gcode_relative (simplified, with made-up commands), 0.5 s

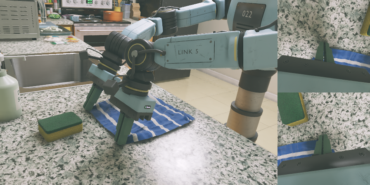R 643 50 931, 47 19 -86, 37 -93 0, 2. L 578 233 930, 24 10 -97, 37 -93 -1, 4. Camera 684 697 1255, -27 -88 -39, -96 26 8

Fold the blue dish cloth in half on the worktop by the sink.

T1 G91 G1 X0.6 Y-0.8 Z4.0 A0.0 B0.0 C0.0 S0.0
T2 G91 G1 X0.2 Y0.2 Z3.0 A0.1 B-0.2 C0.0 S0.0
